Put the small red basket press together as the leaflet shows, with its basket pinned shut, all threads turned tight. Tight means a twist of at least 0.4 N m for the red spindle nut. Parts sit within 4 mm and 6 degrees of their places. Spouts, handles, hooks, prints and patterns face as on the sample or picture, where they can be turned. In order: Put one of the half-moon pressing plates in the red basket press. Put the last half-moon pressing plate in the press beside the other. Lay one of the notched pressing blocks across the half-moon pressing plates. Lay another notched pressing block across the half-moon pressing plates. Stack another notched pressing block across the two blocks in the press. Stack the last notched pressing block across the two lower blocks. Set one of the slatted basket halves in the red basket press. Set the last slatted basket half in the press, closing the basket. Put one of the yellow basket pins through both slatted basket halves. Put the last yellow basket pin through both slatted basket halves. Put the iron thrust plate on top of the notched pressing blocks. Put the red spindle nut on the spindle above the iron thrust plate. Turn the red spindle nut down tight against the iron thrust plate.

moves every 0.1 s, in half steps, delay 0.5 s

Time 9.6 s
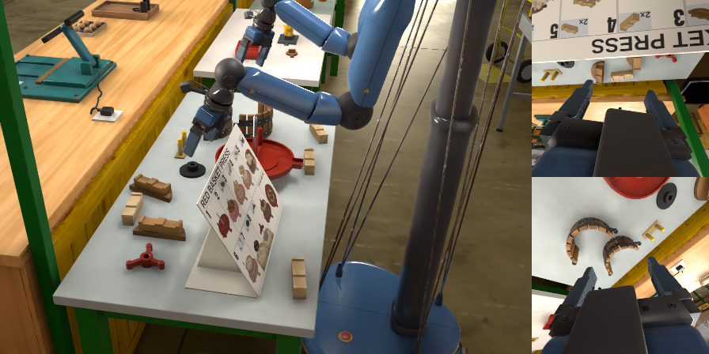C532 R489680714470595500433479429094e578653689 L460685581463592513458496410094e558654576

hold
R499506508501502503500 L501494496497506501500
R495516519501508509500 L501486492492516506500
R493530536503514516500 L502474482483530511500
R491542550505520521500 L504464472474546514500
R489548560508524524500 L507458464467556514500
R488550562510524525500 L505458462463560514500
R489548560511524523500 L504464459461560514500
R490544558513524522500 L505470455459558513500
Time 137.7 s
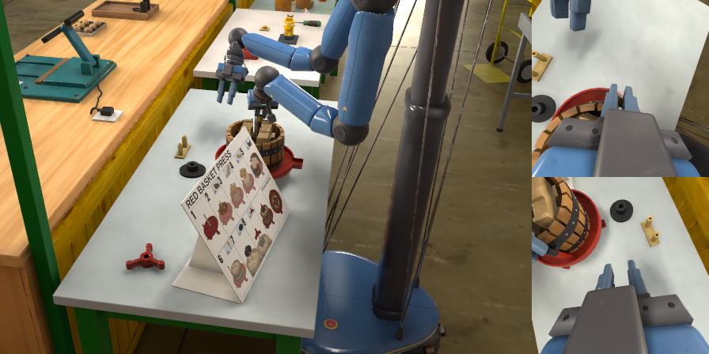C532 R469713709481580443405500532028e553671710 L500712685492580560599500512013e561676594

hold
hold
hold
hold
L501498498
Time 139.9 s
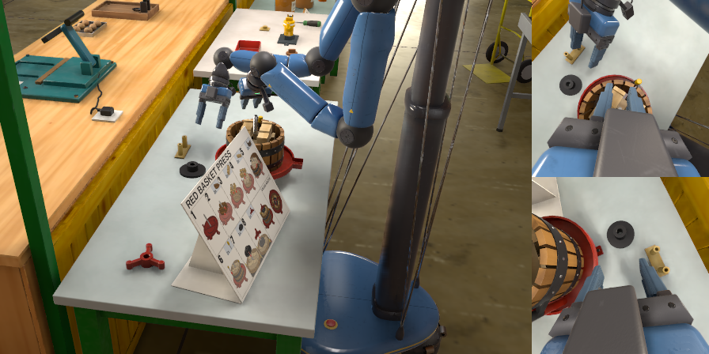C532 R456723680479582447407501537066e547670701 L489694666481580557595501531028e564676591

R495502490 L444458412499470502500
L449462405499468502500
L459466400497466501500
L471472396497466501500
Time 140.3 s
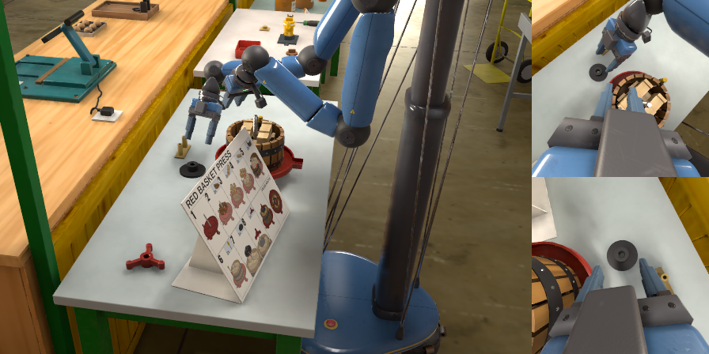C532 R449728664478584450408500540066e541667696 L476684647467580551586502552028e561676592

R500500500 L483478392497466501500
L496484388497468501500
L504490387497468501500
L513494388496468501500
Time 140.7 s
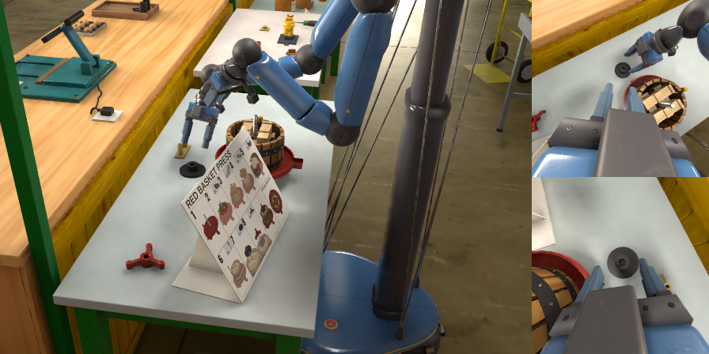C532 R447729661478584450409500541066e539666695 L464675627456580541571503570028e554675592

L516496389496468499500
L516496389498470499500
L517498387497470501500
L516498395497472501500
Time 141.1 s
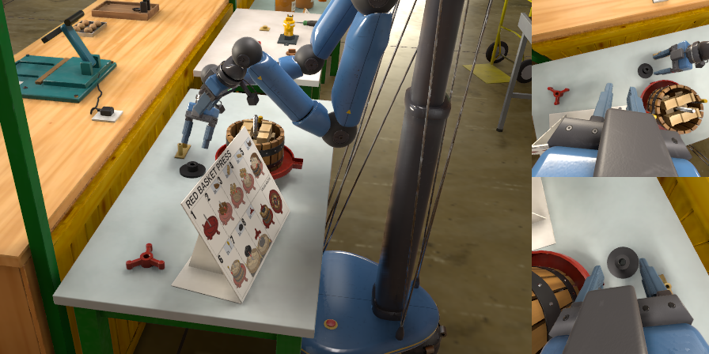C532 R447730661478584450409500541066e539666695 L461670603447580528552504585028e553675590

L510498436498482499500
L504500478
hold
hold
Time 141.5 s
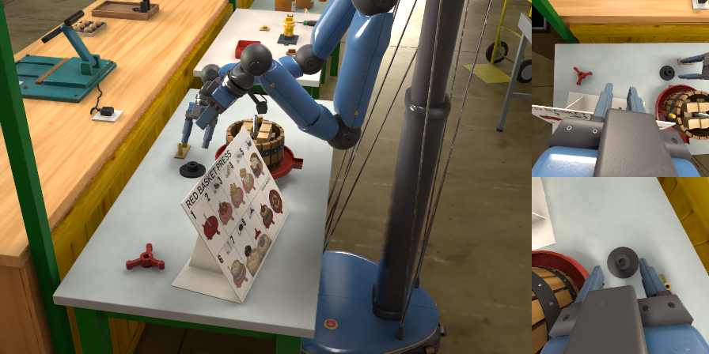C532 R447730661478584450409500541066e539666695 L464669579442580514531506595028e555675588

hold
hold
L509498452500486500500
L515496404498474499500
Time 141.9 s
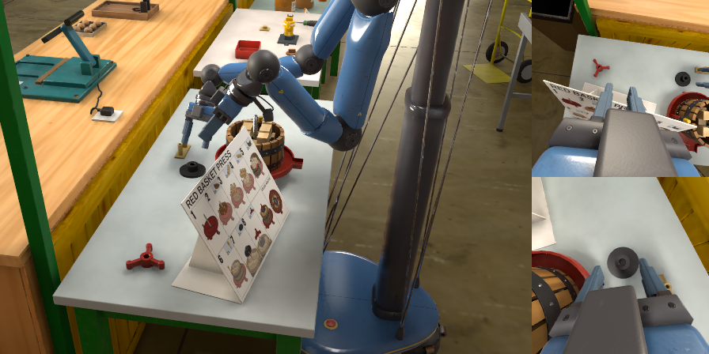C532 R447730661478584450409500541066e539666695 L466669564441580505518506598028e555675586

L520496386497470501500
L522498387497470501500
L525502388498468499500
L530508392498466499500
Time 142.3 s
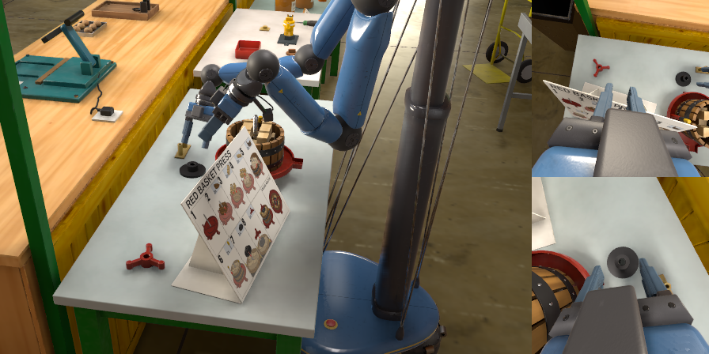C532 R447730661478584450409500541066e539666695 L466669564441580505518507598028e555675586

L539520397496466499500
L548532402496464499500
L559544413498464499500
L567554426498466499500
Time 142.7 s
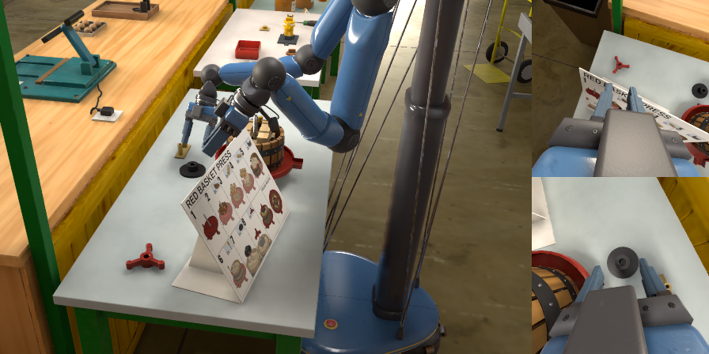C532 R447730661478584450409500541066e539666695 L470668542441580492497508600028e553675582

L571564438496468499500
L573568445497468497500
L573570450499468497500
L574570452498468499500
